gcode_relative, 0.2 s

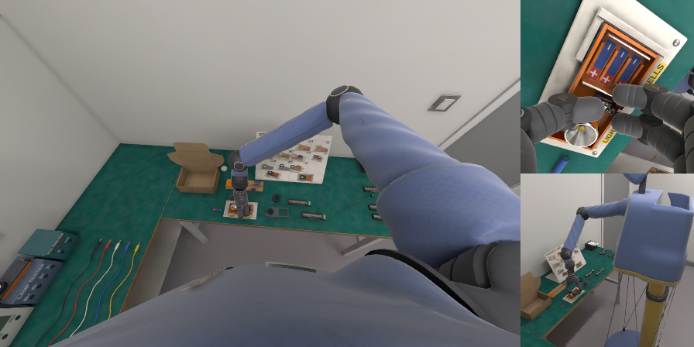R 520 68 25, -14 8 -99, -95 -28 11, 6, tips 0 -15 158, 15 14 159, -15 15 160. Base. Head -5 55. Camera 129 -9 934, 57 -5 -82, -9 -100 0

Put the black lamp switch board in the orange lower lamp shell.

G91 G1 X0.0 Y0.0 Z0.0 A0.0 B0.0 C0.0 S5.2
